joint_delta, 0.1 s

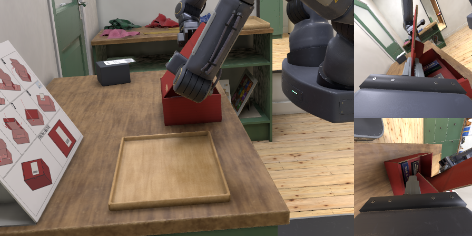R joints -13 41 -37 105 58 71 -56, 442 -128 122, -1 79 -61, -1 61 79, 0. L joints 15 53 -2 95 67 82 -10, 478 71 156, 0 -100 -1, -77 0 -64, 8. Torso joints 489. Base. Camera 540 1277 407, -2 -95 -31, -100 4 -6

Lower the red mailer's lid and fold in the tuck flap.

R493510496515503468484500 L515506509521493486385493 B500500500
